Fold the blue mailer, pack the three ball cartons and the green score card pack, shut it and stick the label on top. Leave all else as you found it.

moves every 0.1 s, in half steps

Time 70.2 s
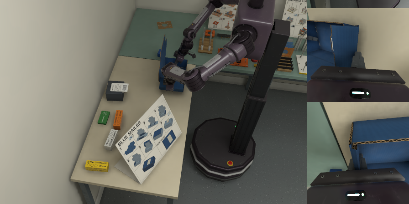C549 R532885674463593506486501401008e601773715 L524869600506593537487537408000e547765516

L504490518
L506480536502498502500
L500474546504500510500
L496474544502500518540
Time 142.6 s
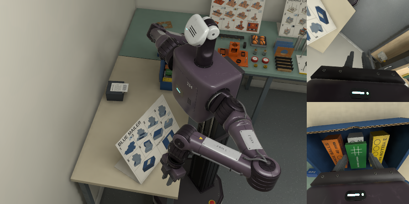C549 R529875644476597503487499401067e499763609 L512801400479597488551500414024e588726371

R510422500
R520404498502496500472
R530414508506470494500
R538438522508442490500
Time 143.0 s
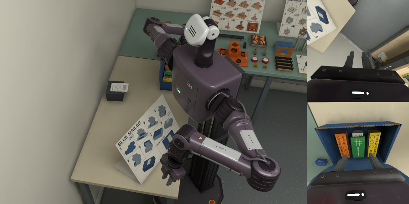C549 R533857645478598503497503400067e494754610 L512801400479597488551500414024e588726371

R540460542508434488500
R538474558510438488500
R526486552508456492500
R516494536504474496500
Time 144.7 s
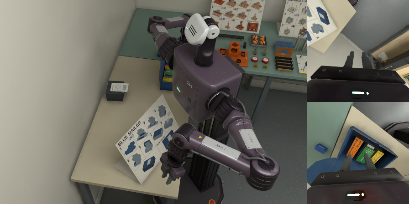C549 R541851658487599502545508411039e499754613 L511801402479597488551501414024e587726372

R486500486 B495496494
R484500484500498500500 B495496494
R480498482500496502500 B494495493
R478498480 B493494492
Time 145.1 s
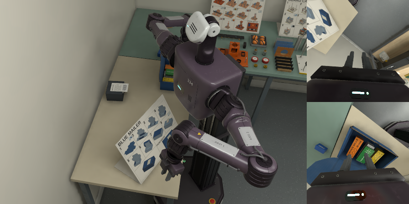C549 R541851658486599502546508411039e498752617 L510801406479597489549500413024e586726375

R478500478500496500500 B492493491
R476500478 B491493491
R474498476500496500500 B491493490
R472500472498496500500 B490492490
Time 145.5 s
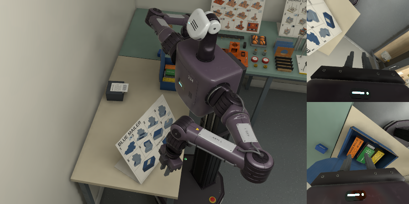C549 R541851658486599502545508411039e497747622 L509801412478597489546500411024e584726378

R470500470500496500500 B490492489
R468498470500494500500 B489492488
R466498470500494500500 B489491488
R466500468500496500500 B489490488
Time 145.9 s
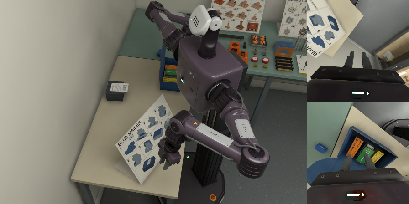C549 R541851658486599502546508411039e498740628 L508801419478597490543500410024e582726383

R466500468498496500500 B488490487
R464498466498494500500 B488490486
R464498466500494500500 B488490486
R462500464500494500500 B487490487
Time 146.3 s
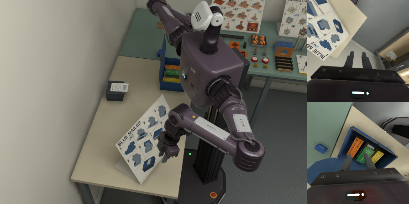C549 R541851658487599502545508411039e500732635 L507801428478597491539500408024e579726389

R462500464500494500500 B487490487
R462498464500494500500 B487490486
R462498462500494500500 B487490485
R460498462500494500500 B487489485
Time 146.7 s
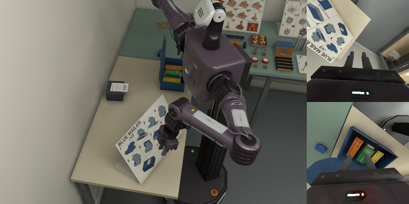C549 R541851658487599502546508412039e505725642 L507801437477597492535500406024e577726395

R460500464 B487489486
R460500466500496502500 B487490486
R462498464500494502500 B487490486
R464498462500494500500 B487490486
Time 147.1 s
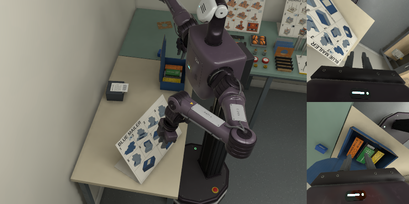C549 R541851658486599502545508411039e512719648 L507801446477597493532500405024e575726402

R464498464500494500500 B487490487
R464498466498494500500 B488490487
R464500466498494500500 B488490487
R464500468500496500500 B488491487
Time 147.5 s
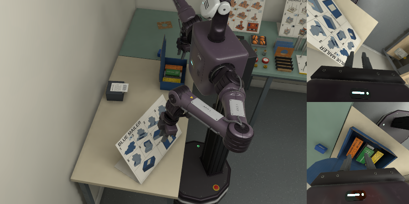C549 R541851658486599501546507411039e519714655 L507801456476597494527500404024e574726408

R466498470500496500500 B489491488
R470498468500496500500 B490491488
R470498472500496500500 B490492489
R470498472500496500500 B490492490
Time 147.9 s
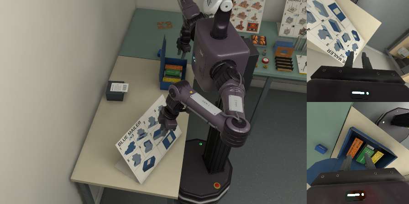C549 R542851658487599502545507411039e526711660 L508801463476597495524500403024e572726413

R472498474500496500500 B491492490
R476500476500496500500 B491493490
R478500478500496500500 B492494491
R480498478500496502500 B493494492
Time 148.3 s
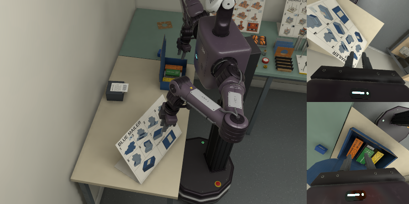C549 R542851658487599502546507411039e532709665 L509801470476597495521500402024e572726417

R480498480 B493495493
R482498482500498500500 B494495494
R486498484 B495496494
R488498488500498500500 B496496495
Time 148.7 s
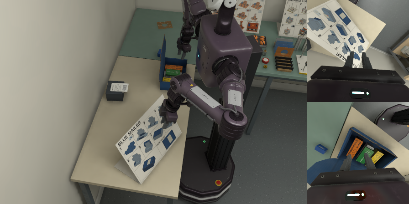C549 R542851658486599502545508411039e536708668 L509801474476597496519500402024e571726421

R490500490500498500500 B496497496
R494500492500498500500 B497498497
R496498494 B498498498
R498498494 B499499499
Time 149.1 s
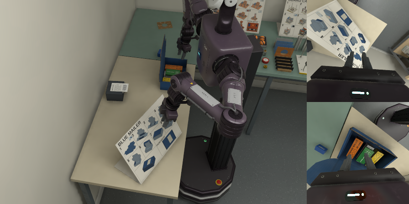C549 R542851658486599501546508411039e539708670 L509801476476597496518500402024e571726422

hold
hold
hold
hold
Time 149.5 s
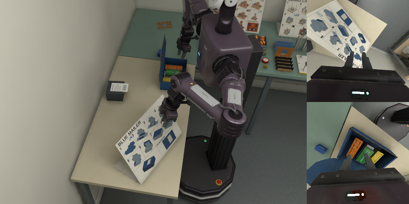C549 R542851658486599502545508411039e539708670 L509801476476597496518501402024e571726422

hold
R506494526500490498500
R510488558500478498500
R508484594502464496500
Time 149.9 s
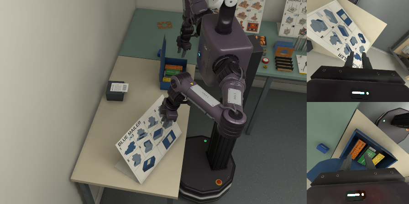C549 R543850664487599500553507415039e538706669 L509801476476597496518501402024e571726422

R500482618502450494500
R488484618500446492500
R476488610502446492500e482508496
R460492596504446492500e474516496
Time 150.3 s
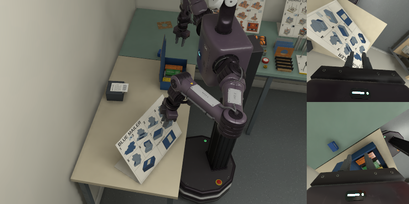C549 R540846690493600498582504443039e535706667 L509801476476597496518501402024e571726422

R446496582504446494500
R430502570504450494500
R422504558504456494500
R438502540504468498500
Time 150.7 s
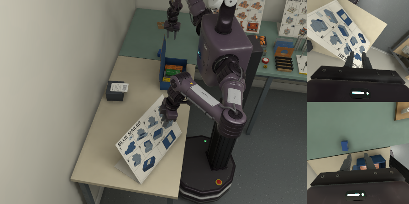C549 R524847706499600498598500478039e531711668 L509801476476597496518500402024e571726422

R460500522504480500500
R484500506502490500500
R498498500
hold
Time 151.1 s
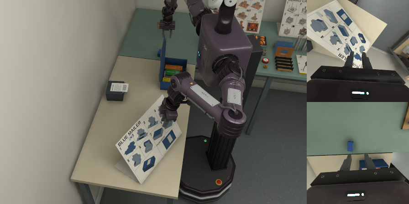C549 R519847709500600499599500488039e530713668 L509801476476597496518500402024e571726422

hold
R500498498
R498498496
R496498494 B499499498
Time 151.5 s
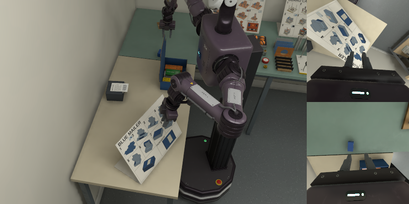C549 R518847709500600500599500488039e529713668 L509801476476597496518500402024e571726422

R494498490 B497498497
R490498488500498500500 B496497496
R486498486 B496496495
R482498482500498500500 B495495494
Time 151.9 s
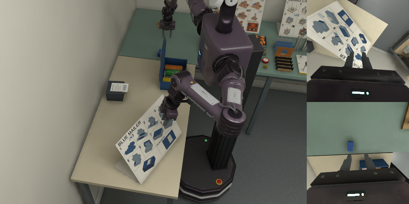C549 R519847709500600500599500487039e531712669 L510801478476597496517501401024e571726424

R476498478500496500500 B494495494
R472498476e482498488 B493494493
R470498474500496500500 B492493491
R468498472500496500500 B491493490
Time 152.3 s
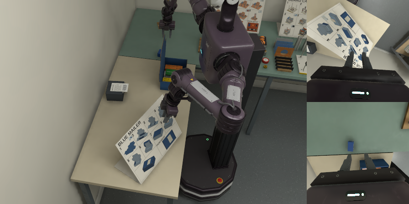C549 R518847709500600500599500487039e533711672 L510801483476597497515500401024e570726427

R466498470500496500500 B491492490
R464498466500496500500 B490491489
R460498466500496500500 B489491488
R458498464500496500500 B489491488
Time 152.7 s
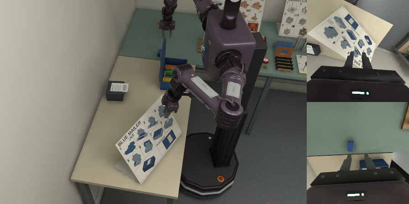C549 R518847709500600500599500487039e538710676 L512801491476597498511500401024e570726433

R458498462500494502500 B489491488
R454498460500494502500e474498482 B488490487
R454496458500494500500 B488490486
R454498458500494500500 B488489486
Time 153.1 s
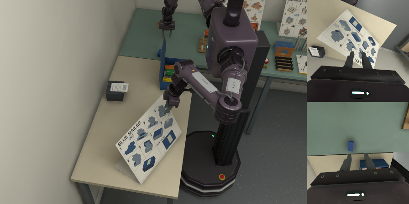C549 R518847709500600500599500488039e543710680 L514801499476597499507500400024e569726439

R452498460500494500500 B488489486
R452498460500496500500 B487489486
R450498458500496500500 B487490486
R452498458500494500500 B487490487
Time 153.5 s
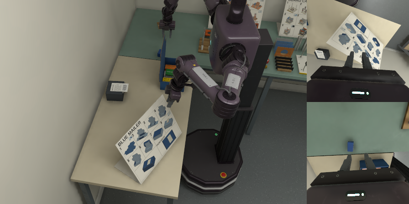C549 R518848709500600500599500487039e548710684 L516801509476597500502500400024e569726445

R454496458500494500500 B488489487
R454496458500494500500e468504476 B488489486
R454498462500494500500e468504474 B488490487
R456500464500494502500e472506478 B489491488
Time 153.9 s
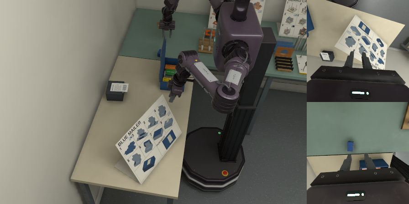C549 R518847709500600500599500488039e552711687 L519801516476597501499500400024e569726452

R458498464500496502500 B489491488
R460496464500496500500 B489491488
R464496466500496500500 B490491489
R466498470500496500500 B491492490
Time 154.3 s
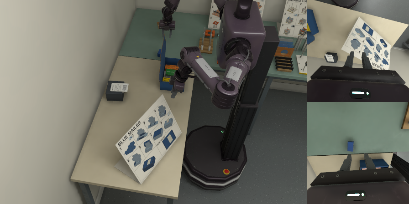C549 R518847709500600500599500488039e556712689 L522801523476597502495500400024e570726458

R468498472500496500500 B492493490
R470498474500496500500 B492494491
R474498476 B493494492
R478498478500498502500 B494495494
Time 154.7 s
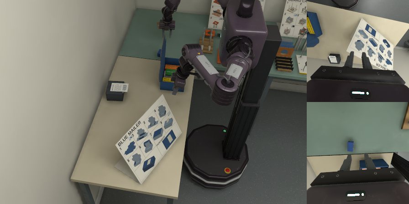C549 R518847709500600500599500487039e559713690 L524801530476597502492500400024e570726462

R482498482500496500500 B495495494
R484498486 B496496495
R488498490 B497497496
R492498492 B497498497
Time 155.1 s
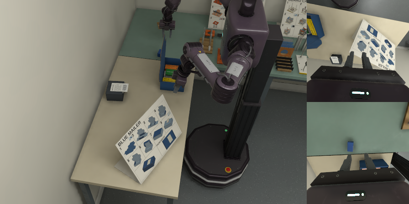C549 R518847709500600500599500487039e560714691 L525801533476597503490500400024e570726464

R498498494
R502498496
hold
hold
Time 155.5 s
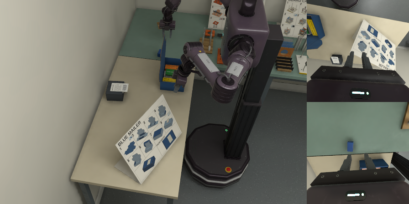C549 R519847709500600500599500487039e561714691 L526801533476597503490501400024e570726464

hold
hold
hold
R512482494e512490508
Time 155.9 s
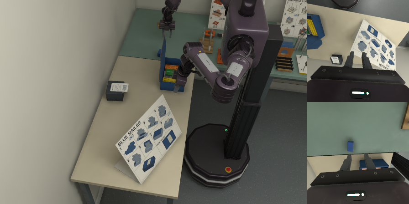C549 R519847709500600500599499487039e561714691 L525801533476597503490501400024e570726464

R524462486500502500500e532472518
R536436476e556454528
R548418468500502500500e578448536
R554408466500504500500e594454538
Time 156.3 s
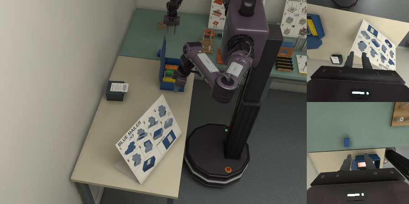C549 R527832703500600500599500485039e574704698 L525801533476597503490501400024e570726464

R554408466e598466536
R554408466e588464518
R552408466500502498500
R552410464500504498500
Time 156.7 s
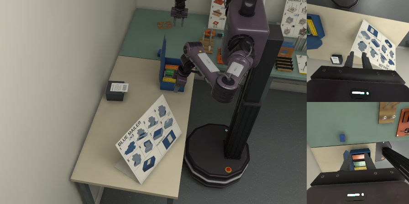C549 R538812696499600500599501484039e595695702 L526801533476597503490500400024e570726464

R554410464500504498500
R552414468e578478494
R546424474500502500500e570488496
R534446482e544488490
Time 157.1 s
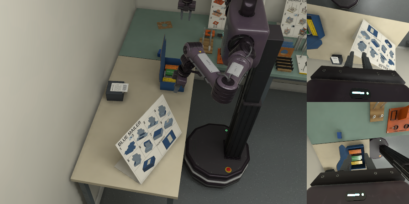C549 R548795689499600500598501482039e614689701 L526801533476597503490501400024e570726464

R522468490500502498500e522490490
R510486496
R502494498
hold
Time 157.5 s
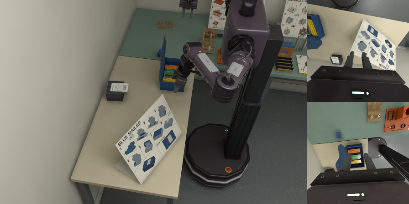C549 R550792688500600500598500481039e618688699 L525801533476597503490501400024e570726465

hold
hold
hold
hold
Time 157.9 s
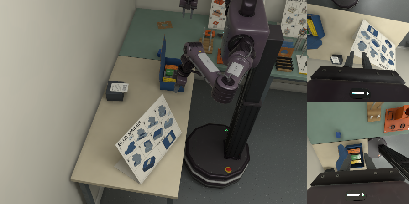C549 R550792688500600500598500481039e618688699 L526801533476597503490501400024e570726464

R504498500
hold
hold
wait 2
R504498500500502500500
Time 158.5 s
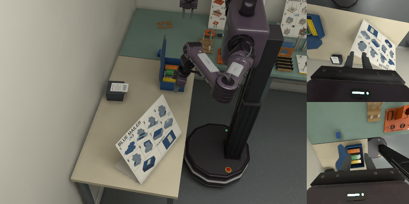C549 R550792688500600500598500481039e618688699 L526801533476597503490501400024e570726465

R504498502498504502500
R504498506498504504500
R504498508498506504500
R506498510496508504500e514516512
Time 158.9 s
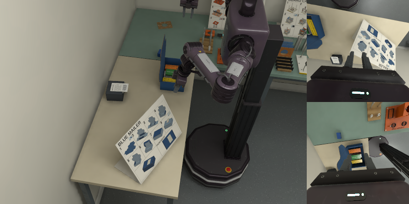C549 R551791690498600498597502477039e620689700 L526801533476597503490501400024e570726464

R506498510494510504500e520522516
R504498510492512506500e522524514
R504500510492514506500e524526516
R506500508492514506500e524530518
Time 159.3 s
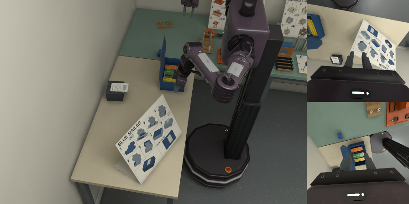C549 R551791692493599492594504468039e626694703 L526801533476597503490501400024e570726464

R504502506490512506500e526534518
R504506504488512508500e526540518
R502508500486512506500e524546522
R500510494484512506500e518550522
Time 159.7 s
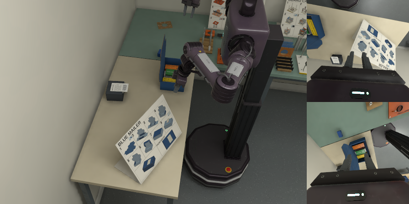C549 R551793693487598483591505458039e633703707 L526801533476597503490501400024e570726465

R498514488484512506500e516552520
R494514482484510506500e510556520
R492514476482506504500e504562522
R488514472482504504500e498564522
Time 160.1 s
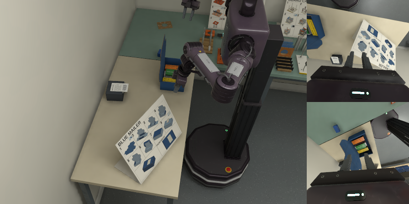C549 R549797689482594471588502452039e636715711 L526801533476597503490501400024e570726465

R484514466484502504500e490560520
R482514462484498502500e482556520
R482512458484496502500e474558516
R480510454486494500500e468550516
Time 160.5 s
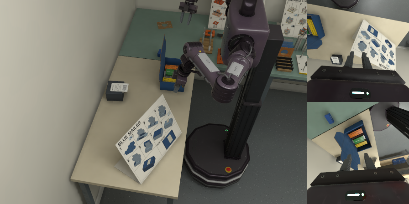C549 R545800680481589460588498453039e633728715 L526801533476597503490501400024e570726465

R478506452490492500500e462544516
R478504452492490500500e456540514
R478500454494488500500e450530510
R480498458498488498500e446520508
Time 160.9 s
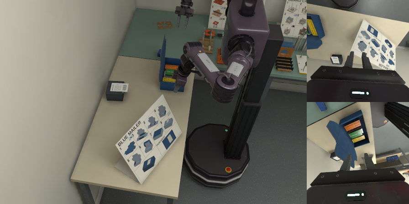C549 R539801670485587453592495461039e624736718 L526801533476597503490500400024e570726465

R482496462500488498500e446514506
R482496466502486500500e448508504
R484494472506486498500e448502502
R486492476508488498500e448492500 Le500496502
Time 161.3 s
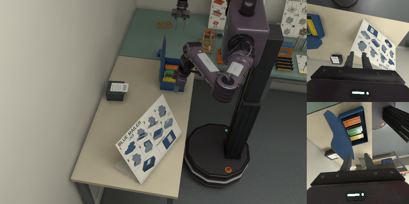C549 R535800663491589454595494470039e613738719 L526801533476597503490500400024e570726464

R488490484510488498500e452486498
R488486490514488498500e452476498
R490486496514490498500e456472494
R490486502514492500500e466470494
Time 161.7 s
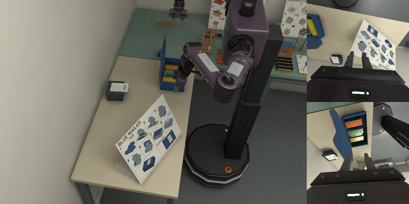C549 R532797662496593463597495478039e604733718 L525801533476597503490501400024e570726465

R492486506516494500500e468468492
R494486510516494500500e470466490
R494486514514496500500e476468490
R494484516514498500500e478470490
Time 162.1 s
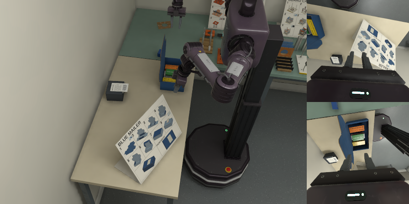C549 R530795665497596473598498481039e599727716 L526801533476597503490501400024e570726465

R496484516514498500500e480472490
R496486516514498500500e482472490
R498488516512500500500e486474490
R500488514508500500500e490480492
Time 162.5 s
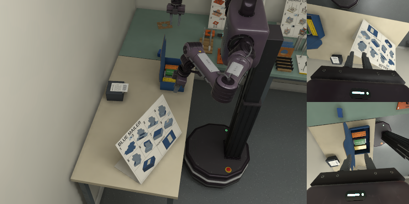C549 R529792669498598483598499481039e596721714 L525801533476597503490501400024e570726465

R500490510506500500500e492484494
R502492508506500500500e492486494
R502494504
R502496502502500500500
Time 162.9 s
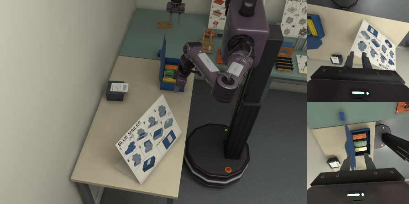C549 R528790670498599486598500481039e596719714 L526801533476597503490501400024e570726465

hold
R502500498
hold
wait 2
B499499499
